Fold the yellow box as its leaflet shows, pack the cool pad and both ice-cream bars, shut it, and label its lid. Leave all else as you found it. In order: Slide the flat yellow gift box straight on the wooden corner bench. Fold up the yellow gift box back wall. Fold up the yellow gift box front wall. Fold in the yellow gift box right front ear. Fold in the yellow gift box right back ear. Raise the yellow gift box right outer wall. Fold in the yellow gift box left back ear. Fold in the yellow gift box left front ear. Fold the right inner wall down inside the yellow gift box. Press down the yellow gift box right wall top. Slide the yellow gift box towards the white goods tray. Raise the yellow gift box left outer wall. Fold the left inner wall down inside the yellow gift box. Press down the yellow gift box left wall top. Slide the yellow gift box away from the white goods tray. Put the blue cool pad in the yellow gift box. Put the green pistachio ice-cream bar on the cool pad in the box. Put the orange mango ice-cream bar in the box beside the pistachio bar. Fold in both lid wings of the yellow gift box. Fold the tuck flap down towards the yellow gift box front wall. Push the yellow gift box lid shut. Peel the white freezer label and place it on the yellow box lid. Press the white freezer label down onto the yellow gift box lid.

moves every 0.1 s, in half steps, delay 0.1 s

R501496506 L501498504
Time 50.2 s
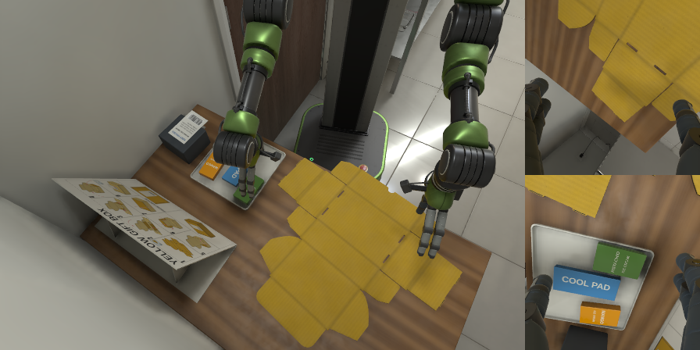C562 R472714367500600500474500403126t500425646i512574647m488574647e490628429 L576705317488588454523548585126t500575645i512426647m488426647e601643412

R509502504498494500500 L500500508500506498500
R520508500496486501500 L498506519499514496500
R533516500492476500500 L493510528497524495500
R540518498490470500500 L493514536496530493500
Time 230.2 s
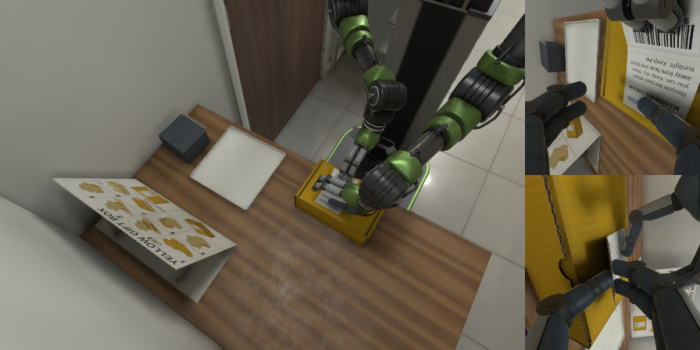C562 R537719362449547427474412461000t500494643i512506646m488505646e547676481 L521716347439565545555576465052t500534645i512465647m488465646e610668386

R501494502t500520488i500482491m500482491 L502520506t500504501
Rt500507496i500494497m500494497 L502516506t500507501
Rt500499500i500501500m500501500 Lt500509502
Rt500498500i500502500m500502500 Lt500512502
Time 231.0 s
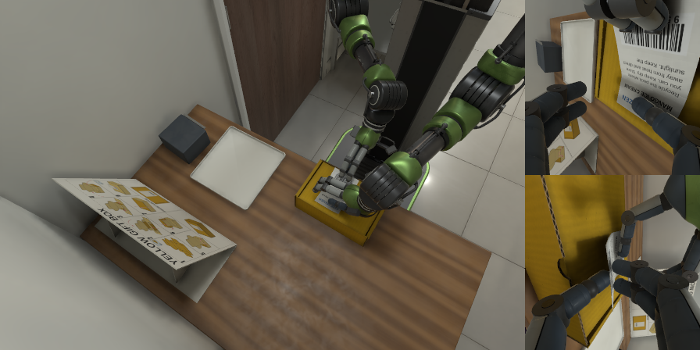C562 R537718362450547427474412461003t500489644i512510646m488509646e547676481 L522718347439566545555575464047t500529644i512465647m488465646e611668386

Rt500492502i500504501 Lt500519502
Rt500494502i500502501 Lt500520502
Rt500496501 Lt500522502
R501500502i500501500 Lt500523502
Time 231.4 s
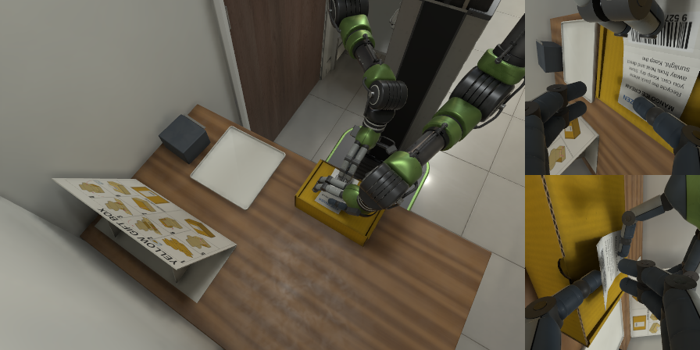C562 R537718363450547427474412461017t500480646i512515647m488515647e547676481 L522718347439566545555575464049t500531645i512465647m488465646e610668386

R502500503 Lt500523501
R503500505t500501500 Lt500524501
R503500505 Lt500525501
R504498507t500502499 Lt500526501
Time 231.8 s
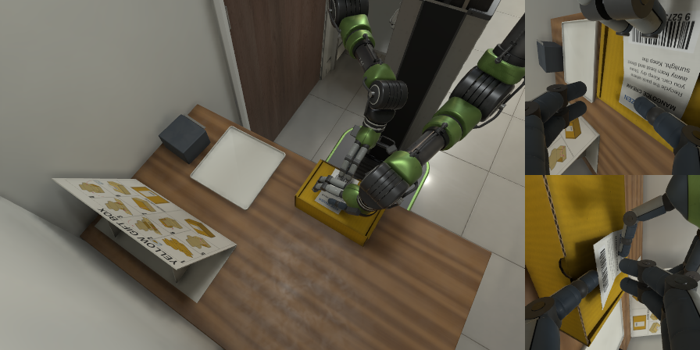C562 R538718363449547427474412461019t500479646i512515647m488515647e547676481 L522717347439566545555575464050t500532645i512465647m488465646e610668386

R506498508t500503499 Lt500527500
R507498510 Lt500528500
R508500512t500503499 Lt500528500
R509498513t500503499 Lt500529500
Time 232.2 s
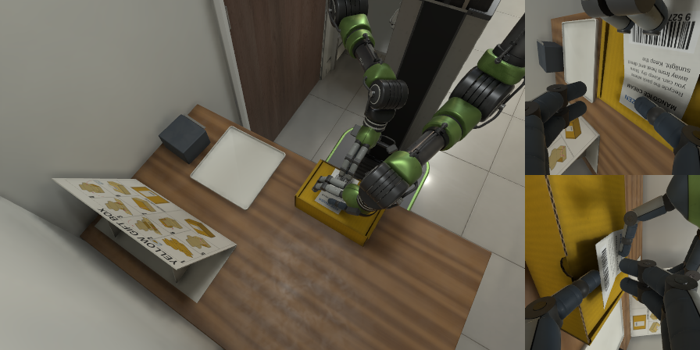C562 R538718363449546427474411462018t500480646i512515647m488515647e546676482 L522717347439566545555575464050t500532645i512465647m488465646e610668386

R509498513 Lt500530499
R510498515t500503498 Lt500531499
R510498515t500504498 Lt500531499
R510498515 Lt500532499
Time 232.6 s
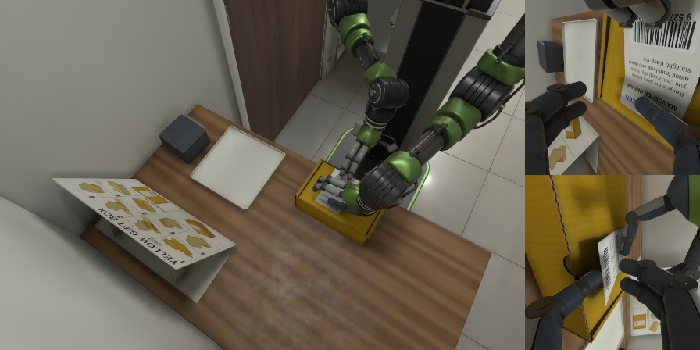C562 R538718364449546427474411462017t500481646i512515647m488515647e546676483 L521717348439565545555576464051t500533645i512465647m488465646e610668386

R510498515
Rt500501500 Lt500533498
Rt500499501
hold
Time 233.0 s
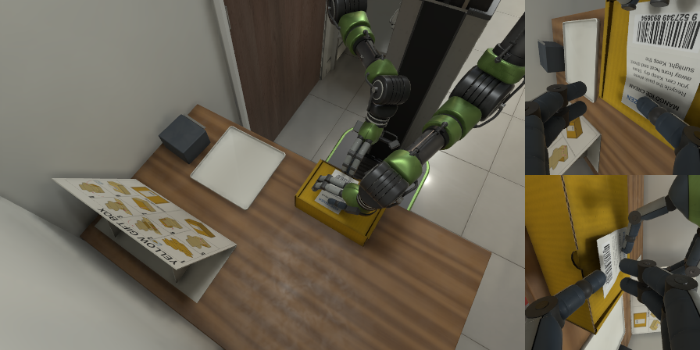C562 R540718366449547427474411462014t500484645i512515647m488515647e546676484 L521716348439565545554576464053t500535646i512465647m488465646e610668386

Lt500532498
hold
Lt500533497
hold
R501500497
R498502494 Lt500533497
R500502493 Lt500533497
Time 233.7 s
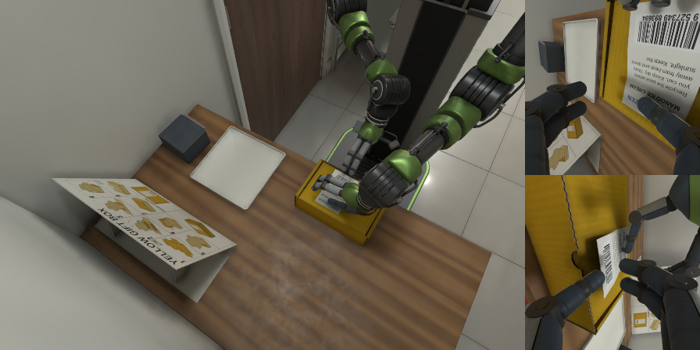C562 R540718366450547427474412461015t500483646i512515647m488515647e546676484 L521716348439565545554576464054t500536645i512465647m488465646e610668386

hold
Lt500533497
hold
hold
R508500512502500499500 L506516501
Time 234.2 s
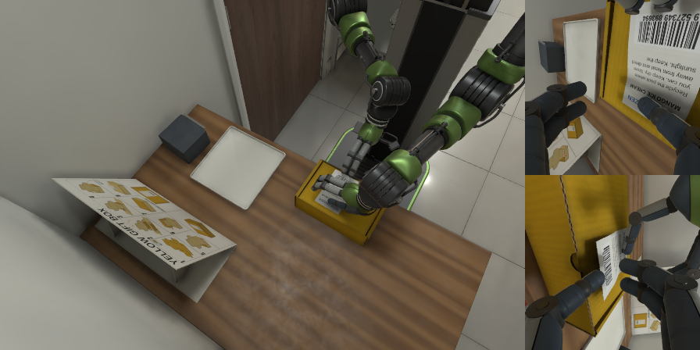C562 R540718366450547427474412461015t500483646i512515647m488515647e546676483 L521716348439565545554576464054t500536645i512465647m488465646e610668386

R517500525 L503510501
R526502538503502498500 L502504499t500533497
R532506544505502497500 L499500496
R528520537 L498504489
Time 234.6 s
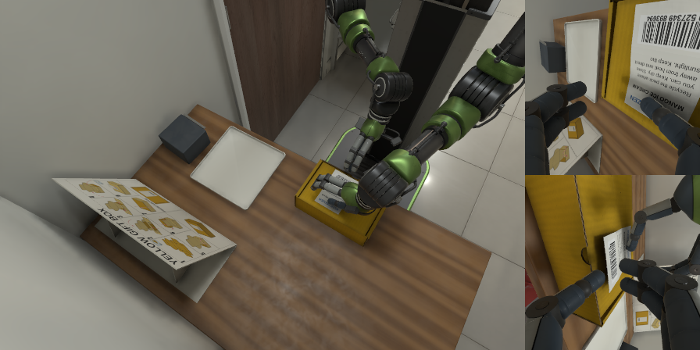C562 R543718371450548428472412460015t500483646i512515647m488515647e544675487 L520715348439565545555576464059t500541645i512465647m488465646e610668385

R521538527 L497510485t500527497
R512554514 L498518487t500524498
R505560504 L500522490t500522498
R496552493 Lt500521499
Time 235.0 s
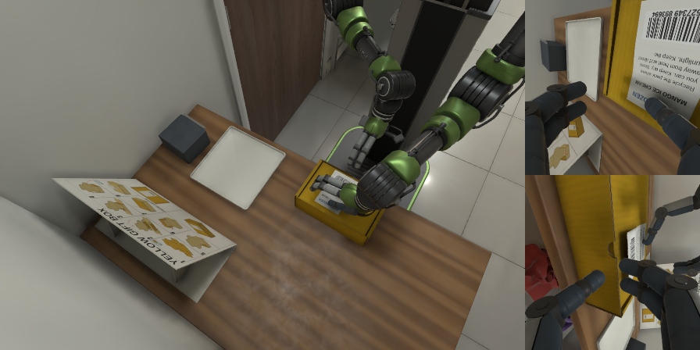C562 R546726375450549429472413460015t500483646i512515647m488515647e543675488 L520715347439565545555576465061t500543645i512465647m488465646e609667384

R491538487 Lt500520499
R488524482 L504520502t500520499
R489516483 L511518512t500520499
L519518524t500519499
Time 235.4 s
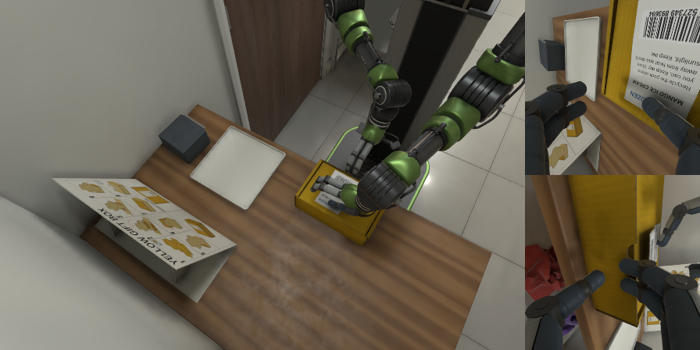C562 R544731372450549429472413459015t500483646i512515647m488515647e544675487 L520715347439566545555575464059t500541646i512465647m488465646e609667385

R496504493 L526518535
L533518545t500518500
R500500500 L535516551t500517500
Rm500502501 L535516551
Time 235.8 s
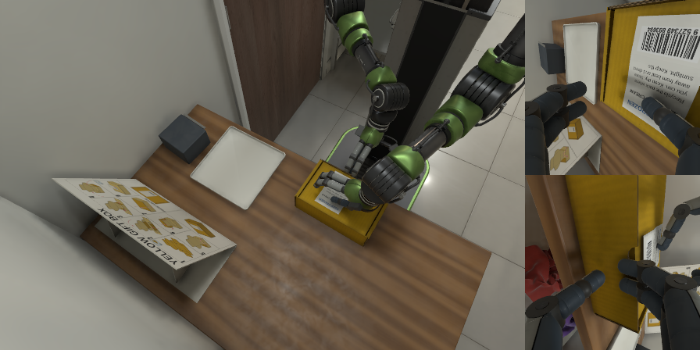C562 R544731372450549429472413459014t500483646i512514646m488514646e544675486 L524716351439566544555575463058t500540646i512465647m488465646e614670389

Ri500502501 L533516548t500516500
Rm500503501 L533516548
L531514546t500515500
Ri500502501 L531514546t500515500
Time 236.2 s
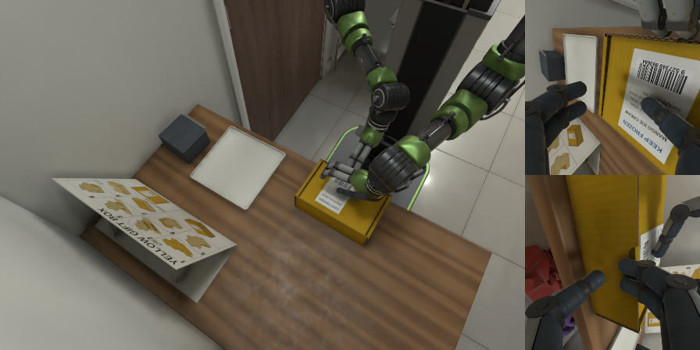C562 R544731372450549429472413459014t500483646i512515646m488514646e544675486 L528716358439566544555575463058t500540646i512465647m488465646e619672395

L530514545t500514500
Ri500503501m500503501 L528512541t500513500
L525512536
Rm500504501 L518512526t500512500
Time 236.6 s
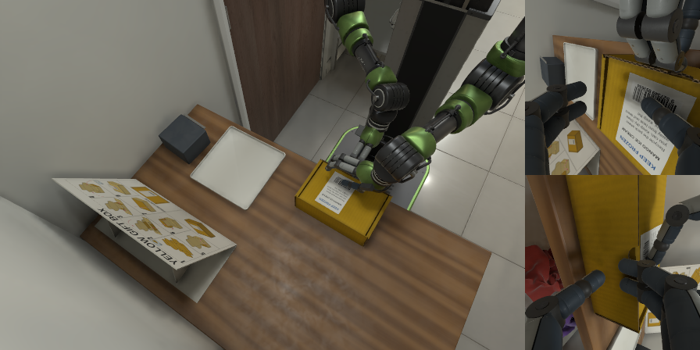C562 R544731372450550429472413459014t500483646i512515646m488515646e544675486 L532716363439566544555575463058t500540646i512465647m488465646e624674399

Lt500512501
Lt500511501
Ri500503502
Lt500511500
Rm500504501 Lt500511500
R501498502 L503502508t500510500
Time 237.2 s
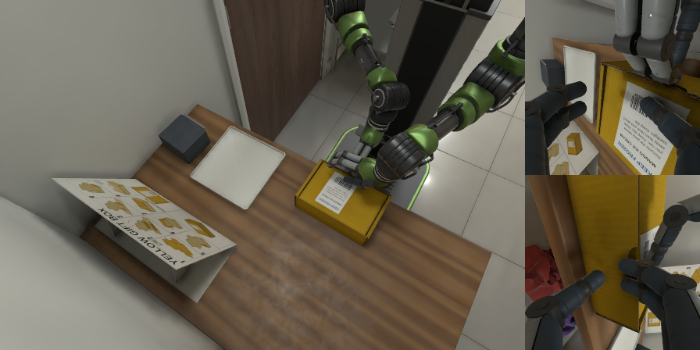C562 R544731372450550429472413459015t500483646i512515647m488516647e544675486 L533716365439566544555575464056t500538646i512465647m488465646e625674400

R506498508 L503488508
R511494517t500496500i500508501m500507501 L513472498t500512500i500497500m500497500
R518492526i500508500 L533458480500500500500
R520488533t500495500i500505499m500504500 L560452460497500502500i500496500m500496500
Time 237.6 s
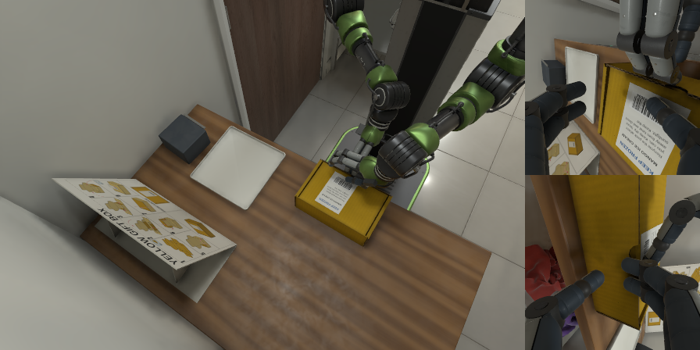C562 R545731374450550429472413459023t500481646i512521648m488521647e543675488 L535713364439566545555575464069t500549646i512463647m488463646e625675400

R515482533i500501499m500501499 L582452439496500505500t500495500m500497500
R508478533t500495500i500502499m500502499 L599456428496500505500t500498500
R500472532 L606458421495500503500i500497500m500497500
R496470529t500495500i500504500m500504500 L606460418494498502500t500500499i500494500m500494500
